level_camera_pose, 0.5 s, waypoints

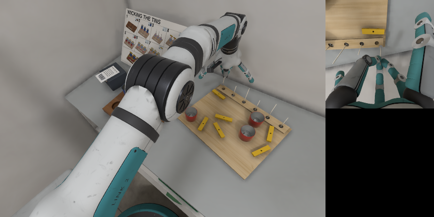R 216 555 587, 12 98 18, 28 -20 94, 0, tips 0 -7 146, 105 -34 136, 6 7 147, -4 6 148, -105 -34 135. Base. Camera 672, -10 80 60, 99 12 0
R554639397512598518528480594000t500500500i500500500m500500500r500500500l500500500 B500500500

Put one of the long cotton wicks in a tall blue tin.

R528632397510598515529483594000t500501499i499500501m498497498r501497498
